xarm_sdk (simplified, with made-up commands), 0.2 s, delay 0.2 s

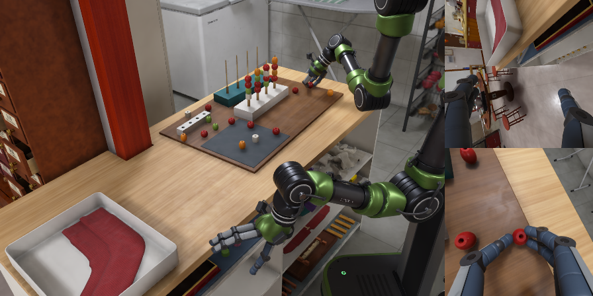R 226 -702 36, 16 -49 -86, -84 -52 14, 18, tips 0 -18 145, 12 17 147, -12 19 146. L 593 352 103, 78 20 -60, -58 -15 -80, 126, tips 0 75 145, 12 -74 147, -12 -74 147. Base. Camera 581 1011 861, 3 -83 -56, -100 0 -6
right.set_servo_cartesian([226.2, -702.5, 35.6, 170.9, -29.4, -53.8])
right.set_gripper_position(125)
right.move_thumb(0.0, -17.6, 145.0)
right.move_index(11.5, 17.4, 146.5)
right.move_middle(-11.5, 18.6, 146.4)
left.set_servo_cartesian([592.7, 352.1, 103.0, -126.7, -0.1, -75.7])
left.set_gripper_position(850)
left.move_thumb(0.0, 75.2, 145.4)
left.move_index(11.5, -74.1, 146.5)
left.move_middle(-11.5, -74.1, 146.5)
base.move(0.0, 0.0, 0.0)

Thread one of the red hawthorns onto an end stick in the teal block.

right.set_servo_cartesian([233.9, -706.1, 56.2, 170.9, -29.8, -53.3])
right.set_gripper_position(22)
right.move_thumb(0.0, -11.9, 143.2)
right.move_index(11.5, 12.5, 144.7)
right.move_middle(-11.5, 13.7, 144.6)
left.set_servo_cartesian([592.6, 352.1, 103.1, -126.7, -0.2, -75.7])
